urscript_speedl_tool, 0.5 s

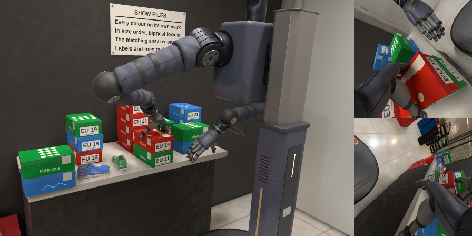R 140 483 1255, -20 91 35, -76 9 -65, 96, tips 15 -25 115, 21 119 116, 4 120 117, -13 120 113, -27 112 96. L -94 396 1265, -32 91 27, -78 -9 -62, 96, tips 15 23 117, 21 -114 120, 4 -108 125, -13 -107 122, -28 -95 107. Base. Camera 508, 1 23 97, 100 -4 0

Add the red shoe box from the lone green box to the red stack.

speedl(in_tool([0.000, 0.000, 0.000, 0.00, 0.00, 0.00]), a=5) # right
rq_move(2) # right
set_thumb([0.000, 0.000, 0.000]) # right
set_index([0.000, 0.000, 0.000]) # right
set_middle([0.000, 0.000, 0.000]) # right
set_ring([0.000, 0.000, 0.000]) # right
set_little([0.000, 0.000, 0.000]) # right
speedl(in_tool([-0.013, 0.003, -0.033, 0.00, 0.00, 0.00]), a=5) # left
rq_move(4) # left
set_thumb([-0.001, -0.032, 0.008]) # left
set_index([0.000, 0.019, 0.006]) # left
set_middle([0.000, 0.013, 0.001]) # left
set_ring([0.000, 0.008, 0.002]) # left
set_little([0.000, -0.008, -0.004]) # left
set_base([0.000, 0.000, 0.000])
